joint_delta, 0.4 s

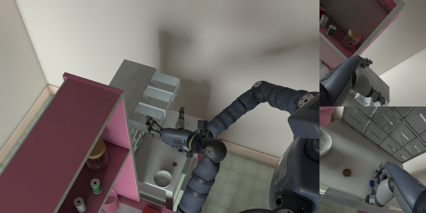R joints 43 37 -80 90 13 -61 82, 541 -174 -3, 0 0 -100, 99 -16 0, 18, tips 17 24 106, 17 70 108, 6 44 74, -10 40 66, -22 39 59. L joints 64 21 -40 130 19 -95 132, 537 20 558, 57 -80 -21, -79 -60 11, 96, tips 15 12 123, 21 -106 124, 4 -106 125, -13 -107 122, -28 -104 102. Torso joints 739. Camera 251 729 1663, 23 -54 -81, -93 -37 -2

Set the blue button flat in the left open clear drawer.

R499499500499498500501493t500505500i500496500m500500500r500500500l500500500
